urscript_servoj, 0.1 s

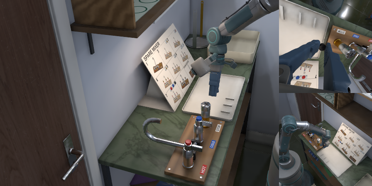R joints -8 17 117 16 53 -33, 450 115 124, -13 21 -97, -49 84 25, 18. Torso joints 142. Base. Camera -363 1015 924, 70 -45 -55, -58 -81 -8
servoj([-0.1400, 0.2917, 2.0385, 0.2842, 0.9314, -0.5733])
rq_move(204)
set_torso([0.142])
set_base([0.000, 0.000, 0.0000])

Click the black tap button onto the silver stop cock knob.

servoj([-0.2493, 0.2461, 2.0331, 0.3029, 0.9614, -0.4668])
rq_move(255)
set_base([0.000, 0.000, 0.0003])
